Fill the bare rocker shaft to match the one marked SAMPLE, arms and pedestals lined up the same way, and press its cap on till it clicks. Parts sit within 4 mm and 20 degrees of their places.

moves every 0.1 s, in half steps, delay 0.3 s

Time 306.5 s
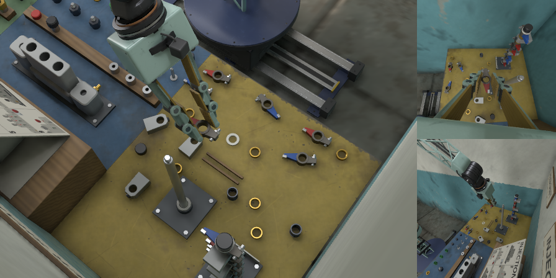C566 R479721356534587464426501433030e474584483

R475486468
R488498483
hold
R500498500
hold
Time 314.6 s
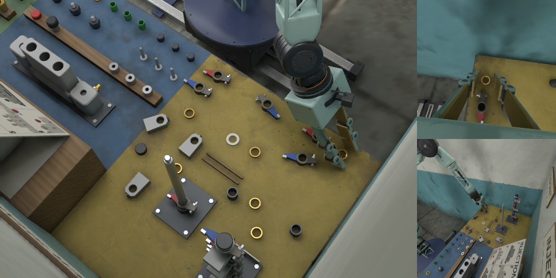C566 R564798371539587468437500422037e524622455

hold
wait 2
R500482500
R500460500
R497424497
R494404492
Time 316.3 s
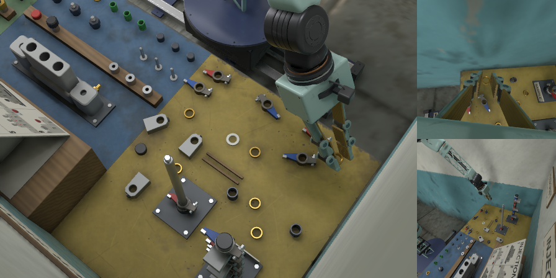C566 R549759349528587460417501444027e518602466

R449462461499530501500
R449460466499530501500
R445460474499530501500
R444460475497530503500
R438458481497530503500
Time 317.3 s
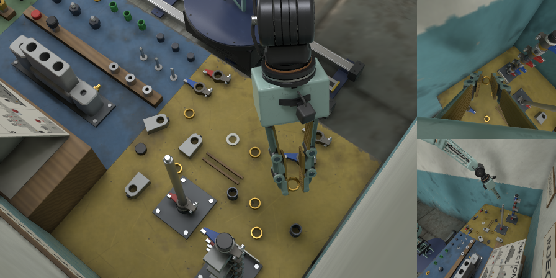C566 R521737333504586450400501494027e512594471

R414444516501540501500
R416444520503542503500
R414446521503542503500
R414444521502542504500
R410450520502542504500
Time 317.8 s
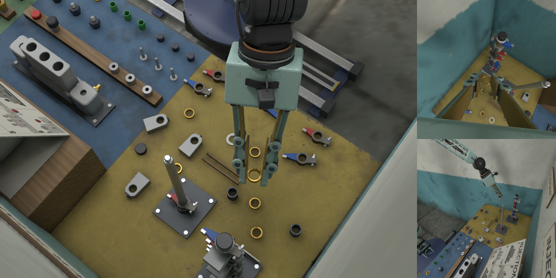C566 R502725335489586451403502524027e508587476

R407456517502542504500
R406472510501534501500
R410488503501524501500
R429502500500514503500
R456506500
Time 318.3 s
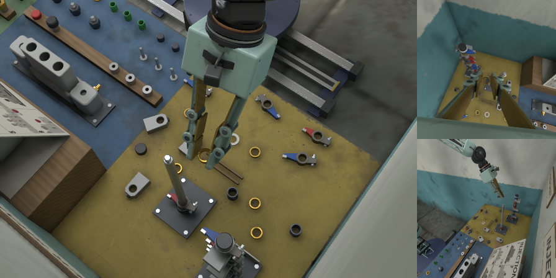C566 R479712340473587458417501556027e503583479

R482504499
hold
hold
R501498501
hold
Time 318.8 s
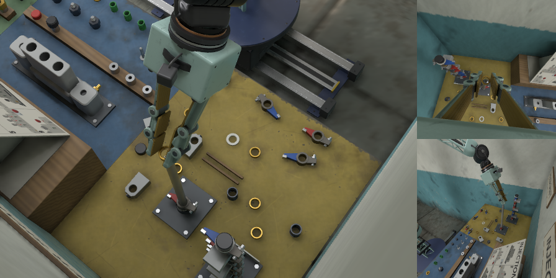C566 R466712340468586461422500563027e498585478

hold
R500508500
R499516499
R497520500
R499518501
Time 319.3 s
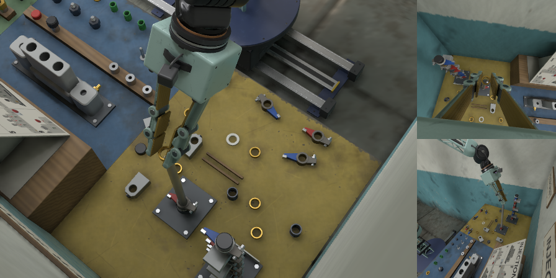C566 R466712340468586461422500563027e498585478

R500516503
R500518500
R500518500501500499500
R500518500
R500518500
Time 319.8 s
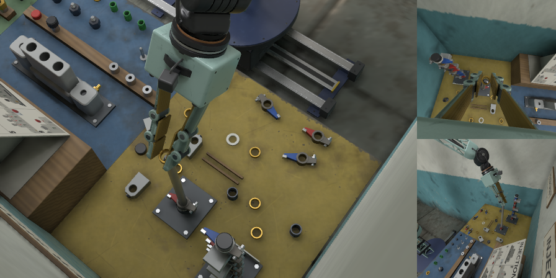C566 R466716340468586461422500563027e498587477

R500524500
R500540500
R500556500
R499578499
R499594499
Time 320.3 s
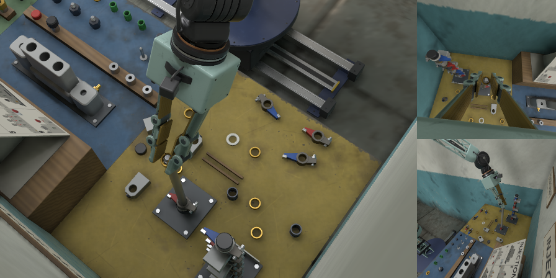C566 R466723340469587462422500563027e498590474

R500602500
R500608500
R500608500
R500606500
R500606500
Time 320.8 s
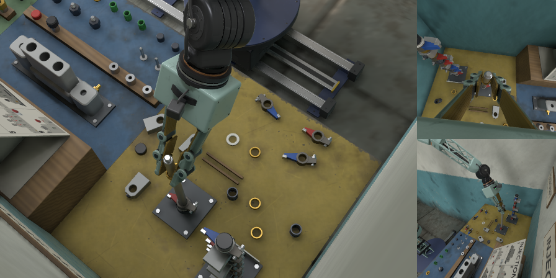C566 R466744340468587462422500563027e498601466

R500604500497500500500
R499596501
R500586500
R499570501
R500554500
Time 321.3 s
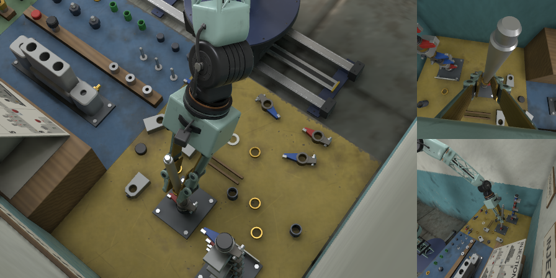C566 R466773340468587461423500563027e497617457

R500536500
R500522500500500500515
R500510500
hold
hold
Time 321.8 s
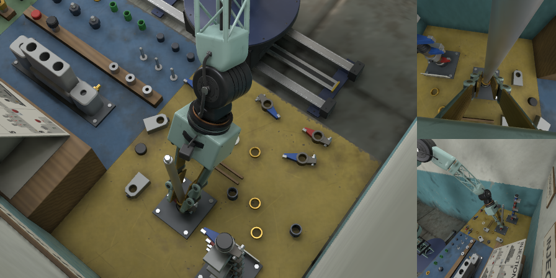C566 R466785340468586461423500563026e497626453

hold
R500500500
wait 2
R507492510
R518482522
R533466541
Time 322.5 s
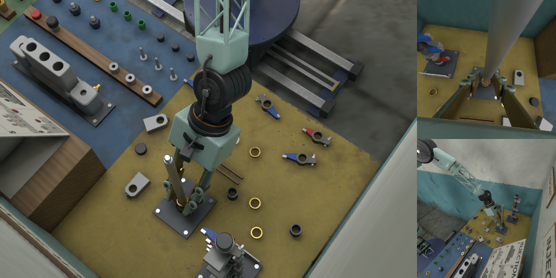C566 R466786340468586461423500563042e497626452

R543458556501500499503
R544458573
R534466587503502500500
R515486596504504501500
R495502599
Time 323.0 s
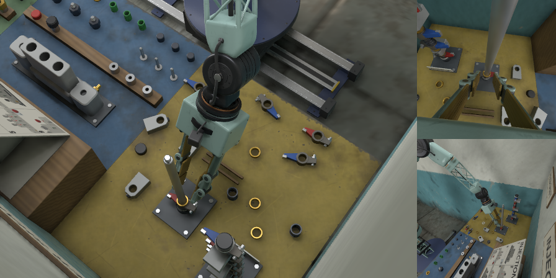C566 R474778351469586460422501563045e502613459

R484516597503504500500
R482524593503504500500
R486532577
R487542558506504500500
R491542536
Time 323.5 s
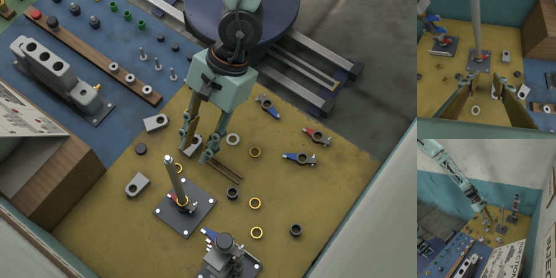C566 R475777372468586460423501564045e503602465

R496532519
R499516507
hold
hold
R500500500
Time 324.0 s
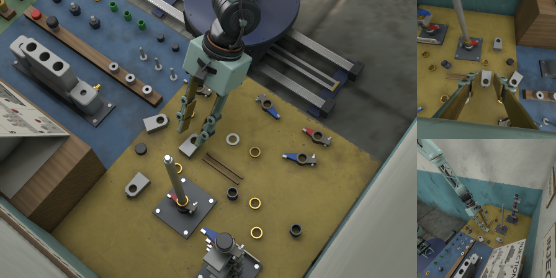C566 R473786383467587462424500565045e502605463

R500502500
R500508500
R500516500
R500530500
R500542500
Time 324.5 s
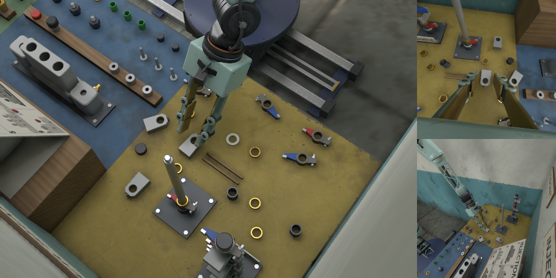C566 R473786383467587462425500566045e502606463

R500546500
R500538500
R500526500
R501516499
hold
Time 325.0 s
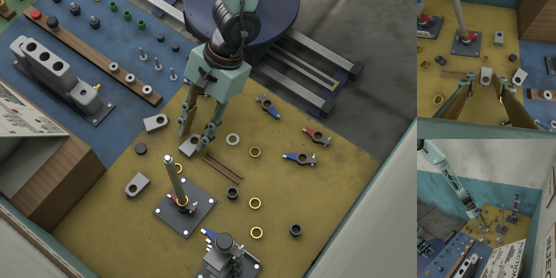C566 R473795383467587463425500566045e501613459

hold
R500500500
R500502500500500500484
hold
R500500500
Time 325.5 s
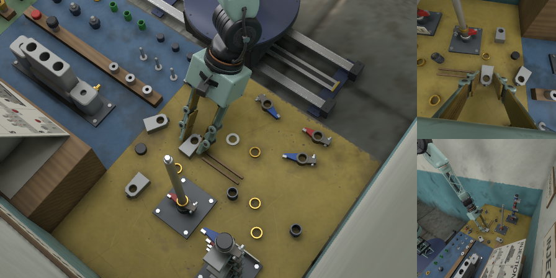C566 R473798383467587463425500566045e502615458

hold
hold
hold
R500500500499500499492
hold
R500500500500500500500
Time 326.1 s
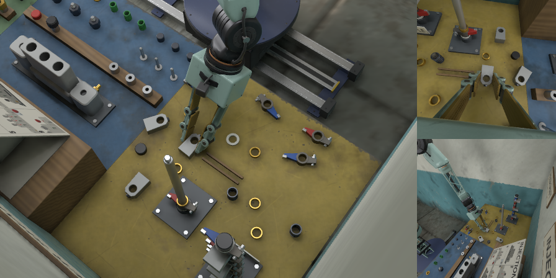C566 R473798383467587463425500566036e502615458

hold
hold
R500484500
R500462500
R499430501
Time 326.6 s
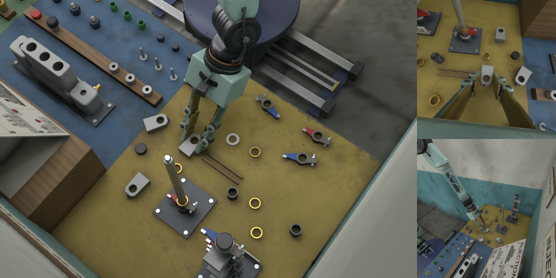C566 R473798383467587462425500566036e501615458

R496408499
R491394495
R487392491
R481394485
R477394481500498500500
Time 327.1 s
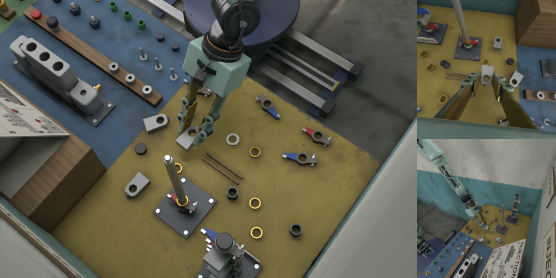C566 R472780382467586462424501565036e501601466

R471398476
R465400470
R463404463500498500500
R465406462
R467404456
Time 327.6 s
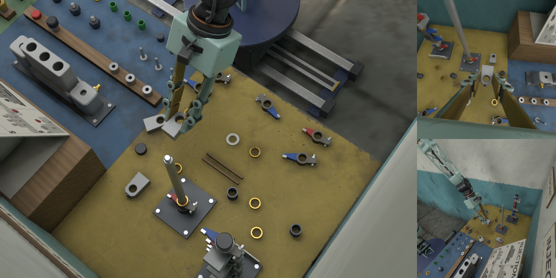C566 R465751376468587462424501565036e497585479

R471404451499498501500
R478406447
R487408441
R496416431
R507422425497498503500
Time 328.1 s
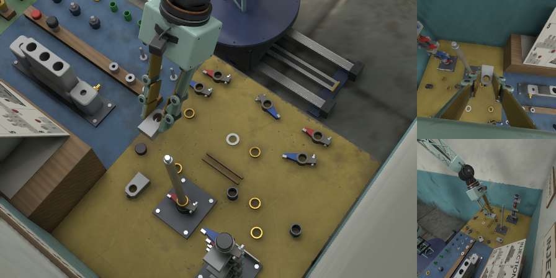C566 R458729366469587462423500563036e493577486

R517442423
R523462428
R521484443
R514494461
R506498481
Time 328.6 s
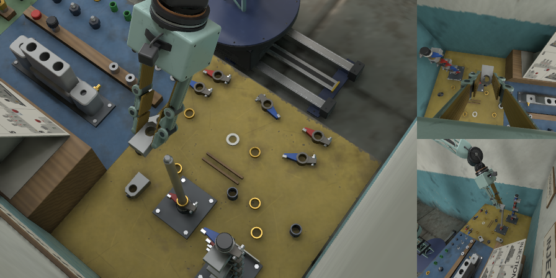C566 R461712346469587463422500563036e495581482

R500500494497498500500
hold
hold
R510502495
R518504492
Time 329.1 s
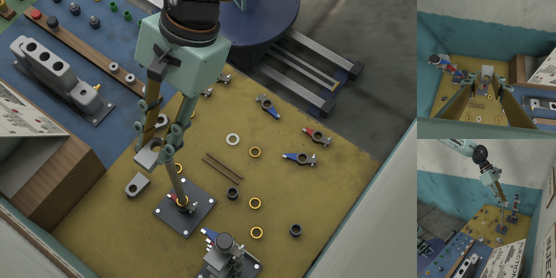C566 R462712343469587461422500562036e496583480

R522514491
R518522492
R511530494
R504534498
R501540501
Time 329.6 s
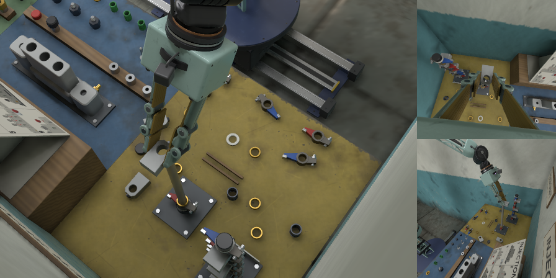C566 R466715341469587461422500562036e498585478

R500550500
R500568500
R500586500
R500602500
R500606500
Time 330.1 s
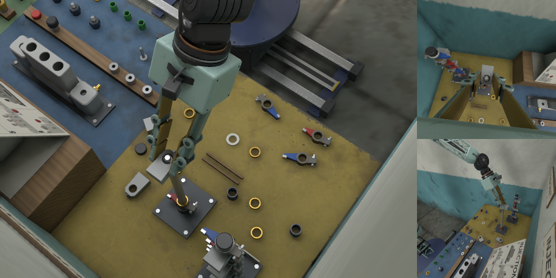C566 R467726341469587461422500562036e498590474

R500608500
R499610501
R500610500
R500608500
R500600500
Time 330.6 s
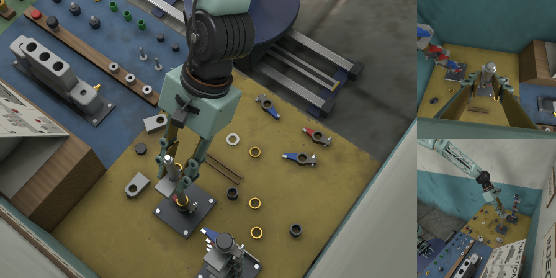C566 R467753341469586461422500562036e498604464

R500590500
R500574500
R500558500
R499538501
R500524500499500499514
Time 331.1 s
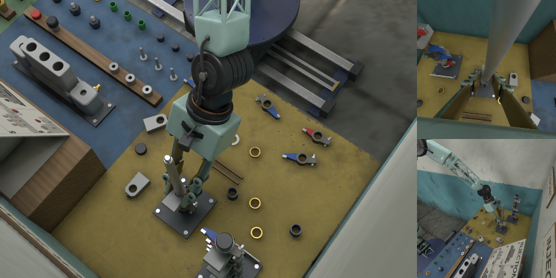C566 R467778341469586461422500562036e497620455

hold
hold
hold
hold
hold
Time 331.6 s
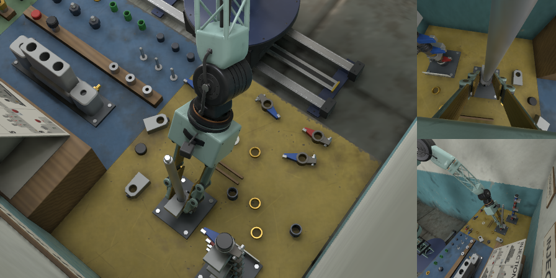C566 R466784341469587461422500562050e497623454

R510492515
R524480530
R543458551
R557450556501498501494
R576460527503492500500
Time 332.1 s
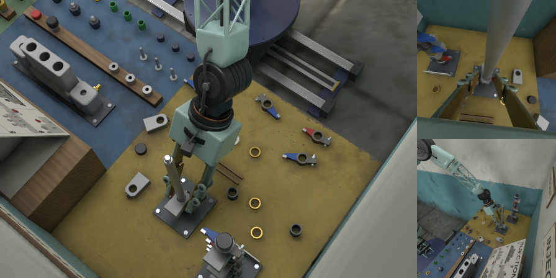C566 R469782343469586460422501562050e498620455

R590480485503486500500
R590506444506484500500
R586514425503484500500
R582518415500482500500
R579522415499480499500
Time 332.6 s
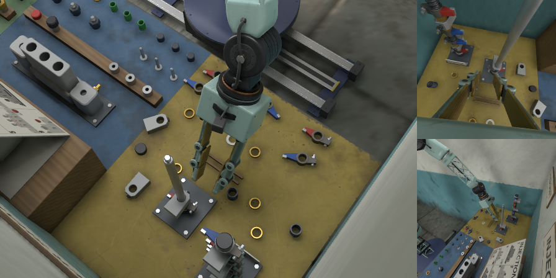C566 R488774345472587458417500555044e509613459

R572530422497482500500
R559542434496484499500
R537544458
R513534477
R503518491
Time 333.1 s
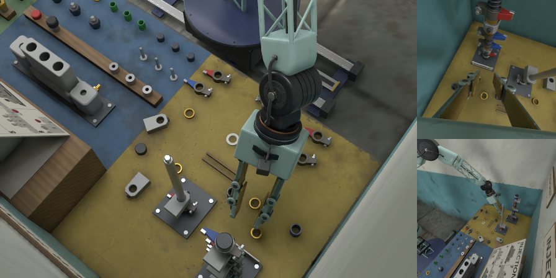C566 R508783325478588457409499542044e518630451

R499506499496498499500
hold
R500500500
R500502500
R500508500
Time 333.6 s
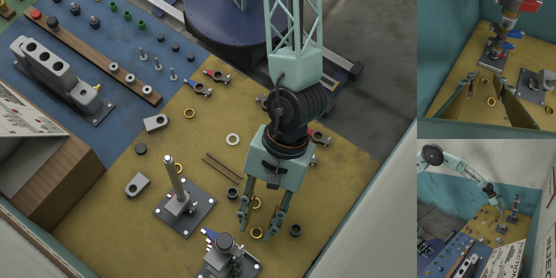C566 R509786323479587455409500542044e519635449

R499516499
R499530499
R499542499500498500500
R501544499
R501538499
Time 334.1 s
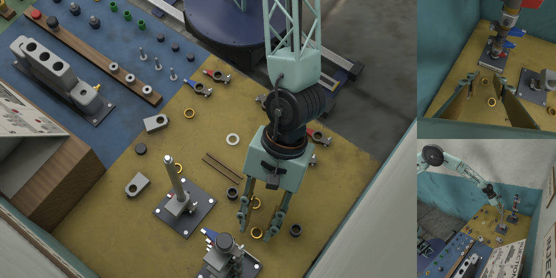C566 R509790323480587455409500541044e518637449

R500528500
R500516500
R500508500
R500502500
hold
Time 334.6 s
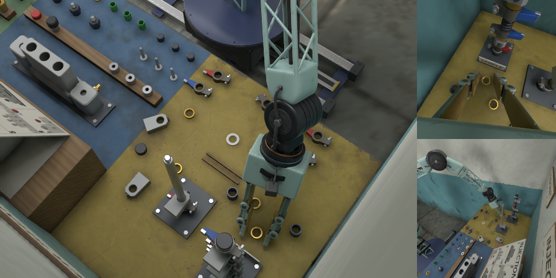C566 R509798323480587454409500541044e519643447

R500500500500500500473
hold
hold
hold
hold
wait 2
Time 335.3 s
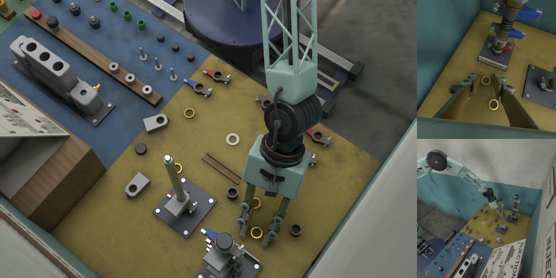C566 R509798323480587454409500541027e519643446

hold
R500484500
R499464501
R499430501500496500500
R496408502503492500500
R492400503506486500500
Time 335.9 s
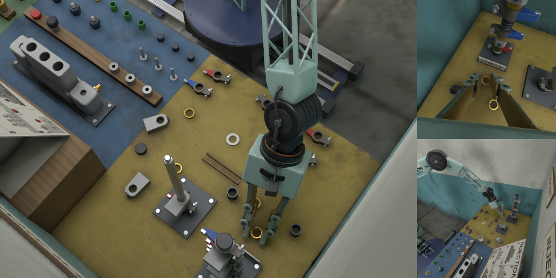C566 R509794323480586454408500540026e518641447

R486404506507482498500
R480412506506478497500
R478412506504476496500
R475418509504476498500
R469420512504478498500
